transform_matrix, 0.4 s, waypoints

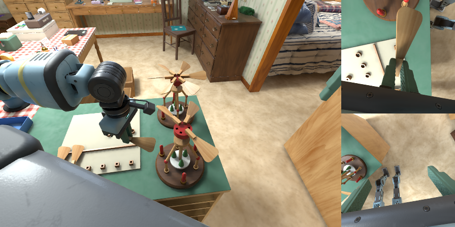R 490 -234 408, 0 0 -100, 0 -100 0, 110. L 346 269 207, 0 0 -100, -100 -9 0, 11. Base. Camera 124 31 616, 65 26 -71, 38 -93 0
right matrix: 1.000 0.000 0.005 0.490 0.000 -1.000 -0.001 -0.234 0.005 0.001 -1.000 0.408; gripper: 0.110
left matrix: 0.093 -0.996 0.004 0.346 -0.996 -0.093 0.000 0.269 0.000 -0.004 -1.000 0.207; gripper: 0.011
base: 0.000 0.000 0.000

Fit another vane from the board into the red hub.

right matrix: 1.000 0.000 0.004 0.490 0.000 -1.000 0.000 -0.234 0.004 0.000 -1.000 0.407
left matrix: -0.499 -0.867 0.003 0.363 -0.867 0.499 -0.007 0.212 0.005 -0.006 -1.000 0.245; gripper: 0.000
